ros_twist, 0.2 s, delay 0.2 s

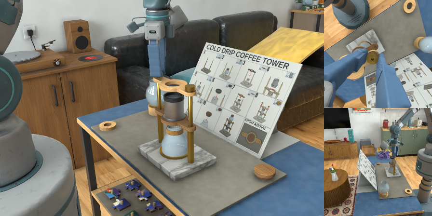R 505 183 259, -1 1 -100, 68 73 0, 27. Base. Camera 44 -644 542, 45 80 -39, 86 -50 -4

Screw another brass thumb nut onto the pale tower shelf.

twist: {linear: {x: 0.000, y: -0.029, z: -0.001}, angular: {x: -0.01, y: 0.00, z: -2.22}}
gripper: {position: 0.020}
cmd_vel: {linear: {x: 0.000, y: 0.000}, angular: {z: 0.00}}
